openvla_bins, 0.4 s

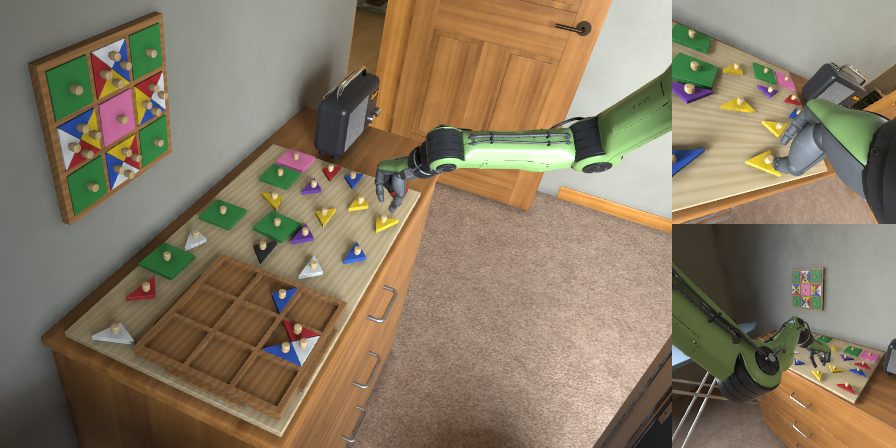R 111 -49 1273, -12 76 64, -54 -59 60, 12, tips 15 27 125, 15 66 126, 7 43 74, -10 40 66. Base. Camera 802, 11 -78 -61

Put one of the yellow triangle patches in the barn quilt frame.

127 144 144 125 125 125 35 128 128 128 128 128 128 128 128 128 128 128 128 128 128 128
